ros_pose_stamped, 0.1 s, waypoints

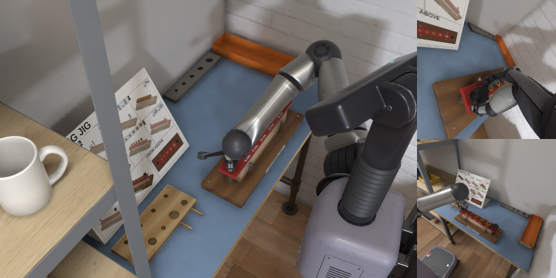R 378 -249 124, 0 0 -100, 29 -96 0, 47, tips 13 10 104, 20 69 105, 5 69 105, -8 34 56. Base. Camera 124 531 1113, 26 -62 -74, -92 -39 0
pose: {position: {x: 0.3776, y: -0.2492, z: 0.1237}, orientation: {x: -0.989, y: -0.146, z: 0.002, w: 0.000}}
gripper: {position: 0.0466}
thumb: {thumb_x: 0.0127, thumb_y: 0.0097, thumb_z: 0.1042}
index: {index_x: 0.0199, index_y: 0.0686, index_z: 0.1055}
middle: {middle_x: 0.0052, middle_y: 0.0692, middle_z: 0.1050}
ring: {ring_x: -0.0084, ring_y: 0.0337, ring_z: 0.0555}
base: {forward: 0.0000, left: 0.0000, turn_left: 0.000}

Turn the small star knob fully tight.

pose: {position: {x: 0.3775, y: -0.2483, z: 0.1245}, orientation: {x: -0.989, y: -0.147, z: 0.002, w: 0.000}}
gripper: {position: 0.0324}
thumb: {thumb_x: 0.0127, thumb_y: 0.0171, thumb_z: 0.1043}
index: {index_x: 0.0199, index_y: 0.0606, index_z: 0.1055}
middle: {middle_x: 0.0052, middle_y: 0.0612, middle_z: 0.1051}
ring: {ring_x: -0.0084, ring_y: 0.0340, ring_z: 0.0549}
